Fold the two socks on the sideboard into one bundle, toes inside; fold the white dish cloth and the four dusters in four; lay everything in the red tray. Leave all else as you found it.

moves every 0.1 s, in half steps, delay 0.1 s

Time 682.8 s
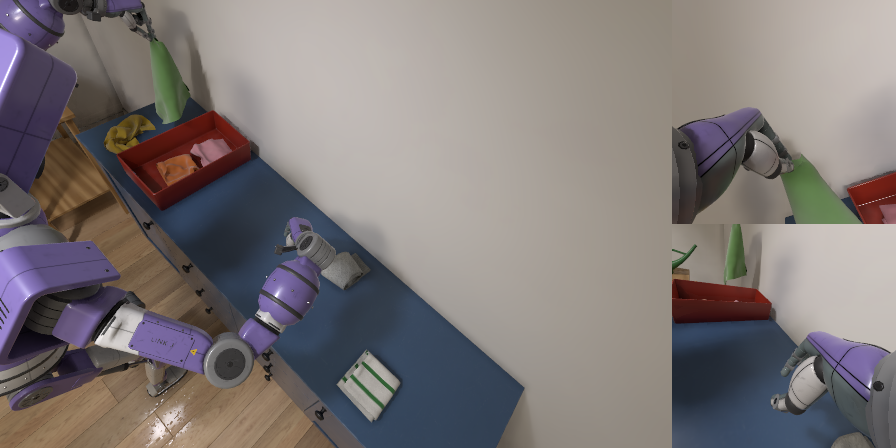C557 R504713370469595508500492600018t515523624i515570625m506543574r490540566e481684283 L391651503532592523447537424000t515462625i517451625m506455562r490457556e309657439

R499492504499506510500 L514462478501502498500
R499492504499508510500 L515462476501502498500
R497492503499508513500 L514462478501502498500
R497492503499508513500 L514464478503502497500
R499492504501506511500 L514464478501502498500
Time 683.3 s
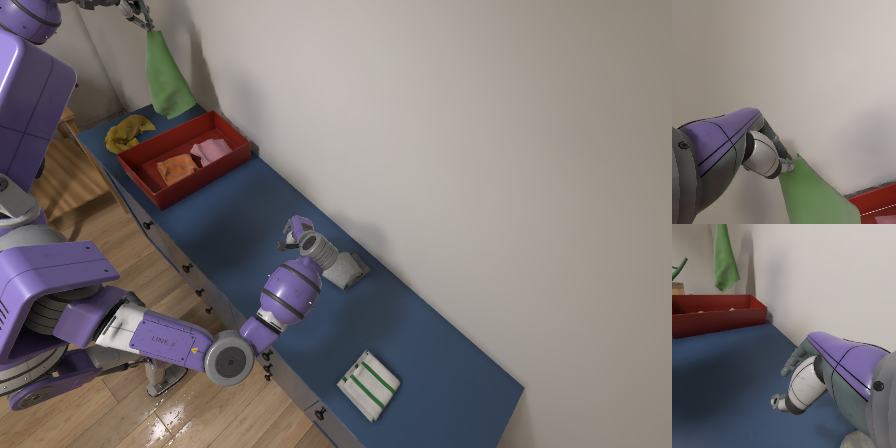C557 R503711371459591510508493599018t515523624i515570625m506543574r490540566e481684284 L395641497534591524446540426000t515462625i517451625m506455562r490457556e312654440

R499492504501506511500 L514464478503502500500e513482503
R496492505499508513500 L522474469500504500500e510484504
R496490505501510514500 L531488458496504502500
R496490505503510515500 L535494454495504503500
R496490505503510515500 L536494452496504502500
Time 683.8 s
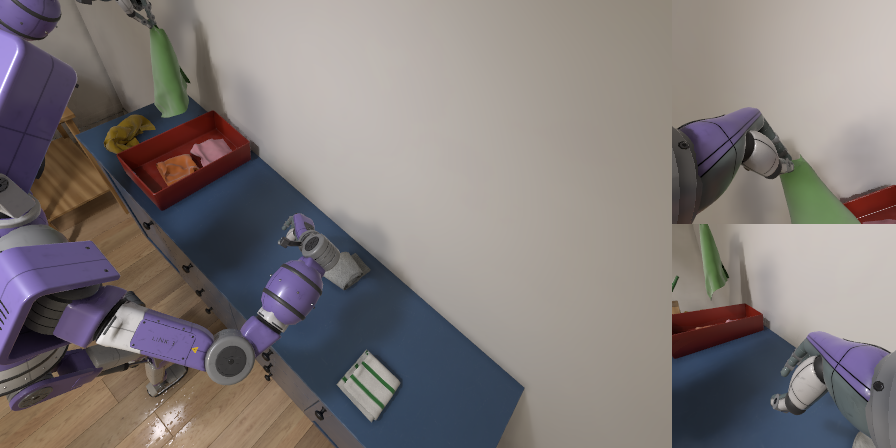C557 R502708373449585514516493598018t515523624i515570625m506543574r490540566e481685285 L401635488534591522444539427000t515462625i517451625m506455562r490457556e316650441

R495490506503510515500 L535496454494504500500
R495490506503510515500 L535496454493504502500
R496490505503510515500 L536496452493502502500
R496492505504510514500 L536496452495502503500
R495492503504510514500 L536494452495504503500
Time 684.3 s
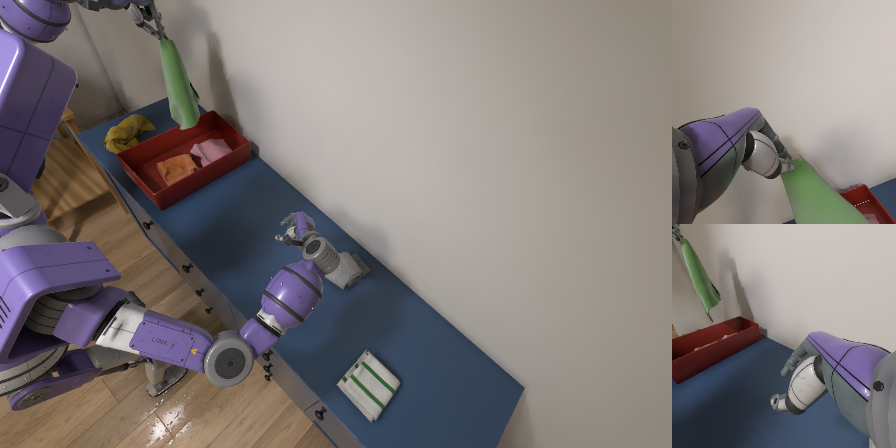C557 R501705374439577521526494596018t515523624i515570625m506543574r490540566e481686284 L411634475534593516441534427000t515461625i517451625m506455562r490457556e323648443

R493490505503510515500 L535494454496504502500e528482501
R495490506503510515500e498496490 L535498454496504502500
R493490508504510514500 L535502456496502502500
R493490508505510512500 L536502455496502502500
R492492506505510512500 L536504455496502502500
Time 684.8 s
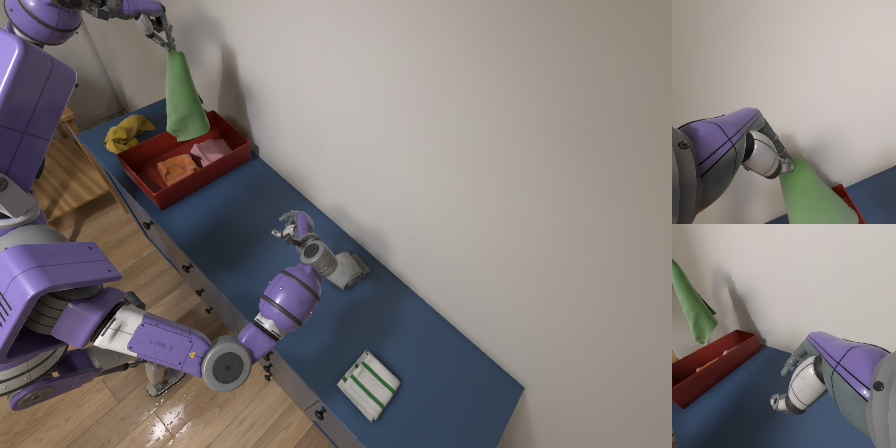C557 R498702377431566531537495593018t515523624i515570625m506543574r490540566e480686281 L422633461532594511438530427000t515461625i517451625m506455562r490457556e333644443

R493490505505510512500 L535502454494502500500
R493490505505510512500 L534502455494502500500
R493490508504510511500 L535500456496502502500
R493490508502508513500 L535502456496502502500
R492490506504508514500 L536502455496502502500
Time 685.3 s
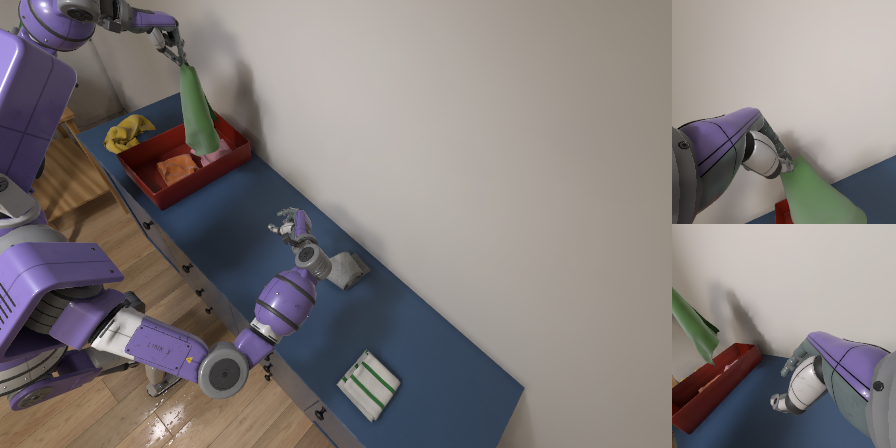C557 R496699379428557539546497589018t515523624i515570625m506543574r490540566e479686278 L431634448531595507437526427000t515461625i517451625m506455562r490457556e343641443

R492492506505510512500 L535502454
R492490506505510512500 L535502454497502500500e531484492
R492490506505510512500 L534502455496504502500
R491492508505508510500 L530502462496504502500
R491494508505508510500 L526504470494502500500
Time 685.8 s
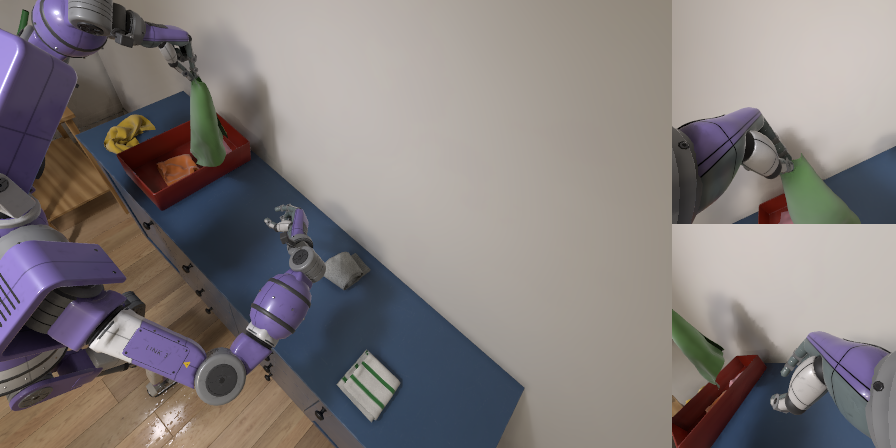C557 R494696381426547547553498585018t515523624i515570625m506543574r490540566e478687276 L440634437530595503435523428000t515461625i517450625m506455562r490457556e351638441

R492494509505506510500 L524504473
R491494511503506508500 L522504471497502500500
R489496509505506507500 L522504471496502499500
R489496506505506507500 L522504471
R491494508505506510500 L522504471497500500500
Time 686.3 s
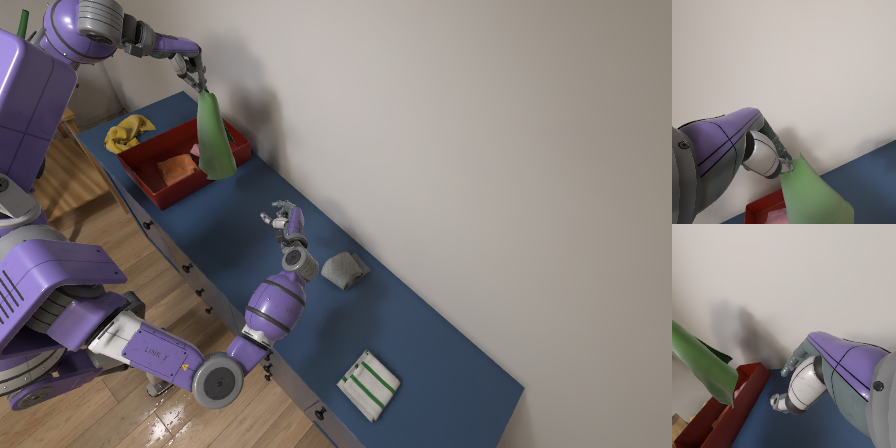C557 R492694383425539554558499582018t515523624i515570625m506543574r490540566e477688274 L446635429530595499434520428000t515461625i517450625m506455562r490457556e358637439

R489494509505506510500 L522504471497502500500
R491494511505506507500 L524504473496502499500
R489494509505506507500 L524504473494502500500
R491496508505506507500 L518502476
R495496506 L513502485
